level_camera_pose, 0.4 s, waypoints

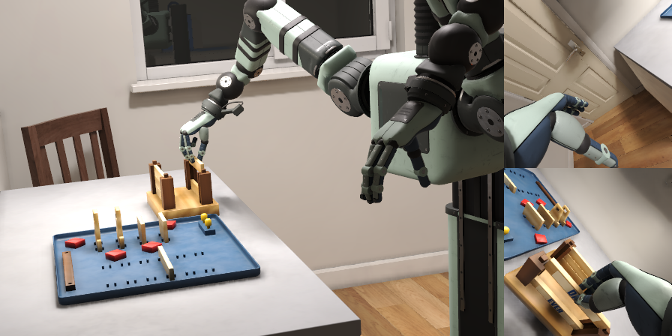R -171 427 2055, -5 100 -5, -95 -6 -29, 5, tips 12 29 105, 18 47 106, 2 46 106, -8 34 56. L 177 287 1104, 0 100 0, 86 0 50, 81, tips 13 10 103, 18 -89 104, 3 -89 105, -11 -90 102. Base. Camera 554, -1 22 98, 100 7 0
R457607764495600495405494471005t500500500i500500500m500500500r500500500 L544572526500600500586500550081t500500500i500500500m500500500r500500500 B500500500

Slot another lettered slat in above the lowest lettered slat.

R457609764495600495405494470000t499510497i500496499m501494497r500500499
